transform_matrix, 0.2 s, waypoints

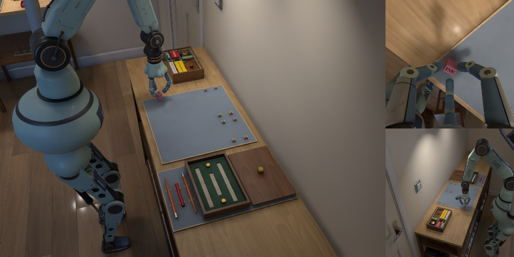R 355 64 62, -1 -1 -100, 34 -94 0, 35, tips 0 -26 147, 21 12 146, -22 13 147. Base. Camera 182 -1165 952, 19 72 -67, 96 -28 -3
matrix: 0.939 0.343 -0.007 0.355 0.343 -0.939 -0.006 0.064 -0.008 0.004 -1.000 0.062; gripper: 0.035; thumb: 0.000 -0.026 0.147; index: 0.021 0.012 0.146; middle: -0.022 0.013 0.147
base: 0.000 0.000 0.000

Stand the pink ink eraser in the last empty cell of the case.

matrix: 0.938 0.346 0.001 0.355 0.346 -0.938 -0.005 0.064 -0.001 0.005 -1.000 0.046; gripper: 0.034; index: 0.021 0.013 0.147
